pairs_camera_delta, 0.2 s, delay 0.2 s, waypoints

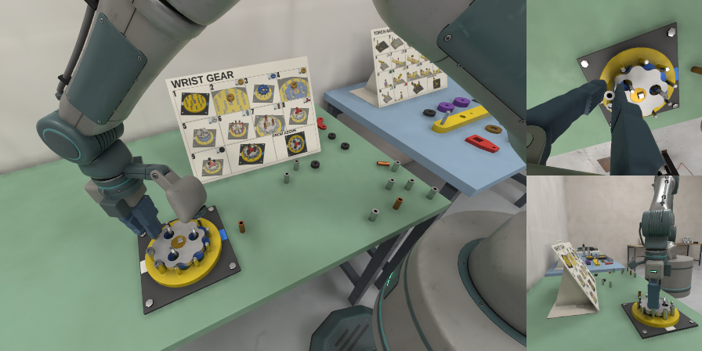R -237 115 504, 8 73 68, 98 7 -19, 14. Camera 499, -4 -72 -69

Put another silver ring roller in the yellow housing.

position x=+0 y=+8 z=+8 rotation rx=+0.0 ry=-0.1 rz=+0.1 grip=-6
